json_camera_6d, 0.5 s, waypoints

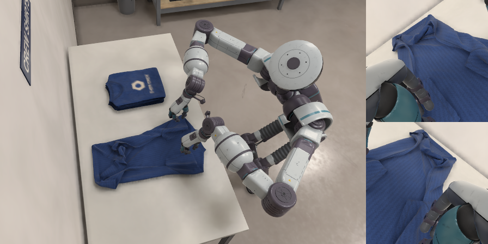R -16 -25 1728, 8 53 84, -92 36 -14, 12, tips 21 42 153, 30 74 155, 6 74 154. L 45 144 1615, 7 54 84, 97 -23 7, 13, tips 21 -42 153, 30 -74 155, 6 -75 155. Base. Camera 1509, 6 -57 -82
{"right": {"position": [-0.016, -0.025, 1.728], "rotation": [0.382, 0.764, -0.520, -0.921, 0.363, -0.142], "gripper": 0.012, "thumb": [0.021, 0.042, 0.153], "index": [0.030, 0.074, 0.155], "middle": [0.006, 0.074, 0.154]}, "left": {"position": [0.045, 0.144, 1.615], "rotation": [-0.230, -0.810, 0.539, 0.971, -0.231, 0.067], "gripper": 0.013, "thumb": [0.021, -0.042, 0.153], "index": [0.030, -0.074, 0.155], "middle": [0.006, -0.075, 0.155]}, "base": [0.000, 0.000, 0.000]}

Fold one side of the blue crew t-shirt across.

{"right": {"position": [0.000, 0.022, 1.797], "rotation": [0.382, 0.764, -0.520, -0.921, 0.364, -0.142], "gripper": 0.012, "thumb": [0.021, 0.042, 0.153], "index": [0.030, 0.075, 0.155], "middle": [0.006, 0.074, 0.154]}, "left": {"position": [0.064, 0.201, 1.677], "rotation": [-0.230, -0.810, 0.539, 0.971, -0.231, 0.067], "gripper": 0.013, "thumb": [0.021, -0.042, 0.153], "index": [0.030, -0.075, 0.155], "middle": [0.006, -0.076, 0.155]}, "base": [0.000, 0.000, 0.000]}
